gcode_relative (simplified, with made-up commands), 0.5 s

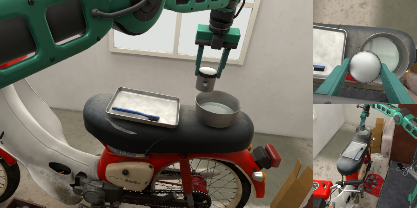R 998 -577 782, 24 -1 -97, -10 -100 -2, 66. Camera 238 -408 1106, 85 1 -53, 4 -100 6

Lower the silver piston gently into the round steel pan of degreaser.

G91 G1 X-10.3 Y-23.4 Z-5.1 A-0.1 B-0.1 C-0.9 S55.4
